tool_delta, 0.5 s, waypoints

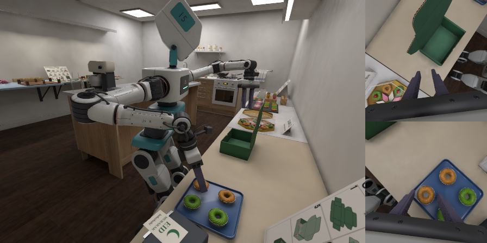R 87 435 524, 32 95 5, 16 -1 -99, 73. L 424 259 1035, 1 98 -21, -97 -4 -23, 35. Base. Camera 1290, 1 34 94, 100 -4 0

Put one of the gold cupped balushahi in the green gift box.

R499499515500500501486 L500500500 B500500500
